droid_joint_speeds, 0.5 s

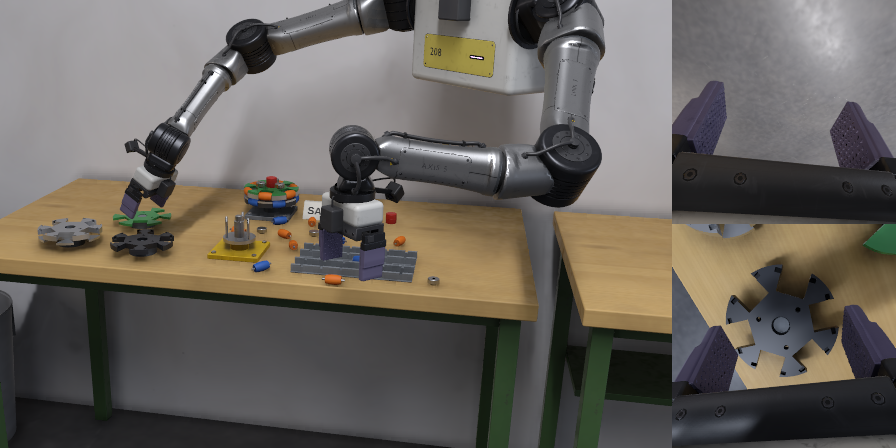R joints 71 43 -111 64 57 -56 -74, 601 -469 114, 22 -42 -88, -88 -47 0, 94. L joints 44 37 -46 85 54 -97 32, 563 289 210, 0 0 -100, 0 100 0, 94. Torso joints 532. Base. Camera 1256 1223 645, -55 -78 -31, -82 57 2

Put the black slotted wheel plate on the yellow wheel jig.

[0.01, -0.02, 0.00, -0.04, -0.04, 0.06, -0.10, 0.00, 0.00, 0.00, 0.00, 0.00, 0.00, 0.00, 0.00, 0.00, 0.000, 0.000, 0.000, 0.000]
